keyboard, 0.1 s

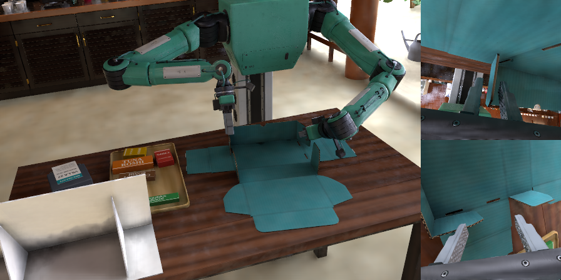R 21 645 1240, 6 91 -42, 8 -42 -90, 71. L 296 698 1290, -36 51 78, -91 0 -41, 24. Base. Camera 749, -3 48 88, 100 7 0

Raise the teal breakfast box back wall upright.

L> a5 r5 k7 e3 l2
